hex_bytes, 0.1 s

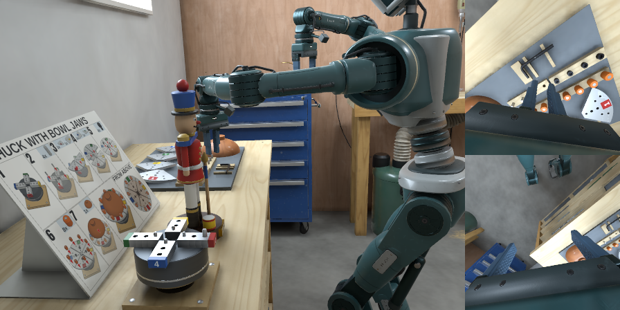R 255 120 1455, 0 100 0, -59 0 -81, 110. L -83 319 1254, 0 100 -1, -79 0 -61, 20. Base. Camera 403, -1 26 97, 100 6 0

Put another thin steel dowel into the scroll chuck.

80080080080080080000074E7CF82F7EB8027D2D07800800800
